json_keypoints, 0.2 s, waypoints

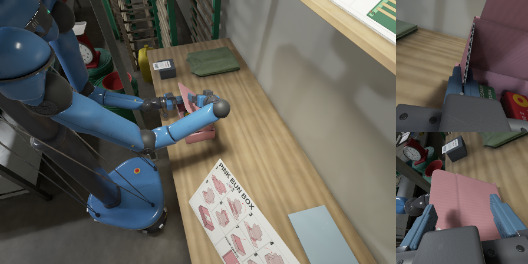R 551 -17 258, -10 87 -48, 96 -4 -28, 86. L 525 133 111, 99 1 -10, 1 -100 4, 6. Base. Camera 324 -714 970, 18 57 -81, 95 -31 -1
{"right": {"points": [563.7, -121.7, 316.2, 500.3, -15.0, 273.3, 602.5, -19.4, 243.6]}, "left": {"points": [405.7, 132.0, 123.3, 525.2, 119.7, 111.5, 524.9, 146.0, 110.5]}, "base": [0.0, 0.0, 0.000]}

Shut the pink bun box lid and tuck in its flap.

{"right": {"points": [554.9, -123.5, 301.1, 494.3, -16.4, 257.1, 593.9, -21.6, 229.2]}, "left": {"points": [405.9, 131.7, 122.9, 525.3, 122.6, 110.9, 525.1, 142.6, 110.1]}, "base": [0.1, 0.1, -0.001]}
